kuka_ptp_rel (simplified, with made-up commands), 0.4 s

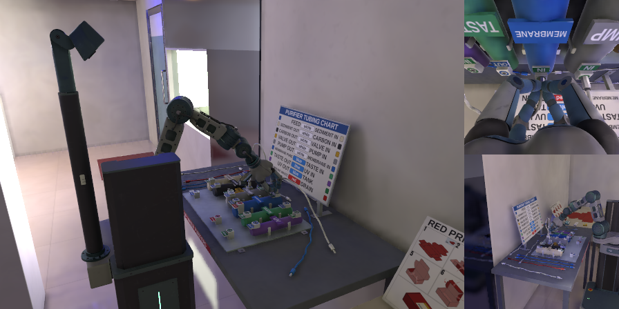R joints 44 69 14 118 -14 12 -61, 65 -591 115, 0 -61 -79, 71 -55 44, 6, tips 0 -12 156, 10 0 156, 0 13 158, -15 0 158. Torso joints 572. Base. Camera -1115 132 728, 87 -38 -32, -41 -91 -2

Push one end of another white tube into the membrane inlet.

GRIP(0.0)
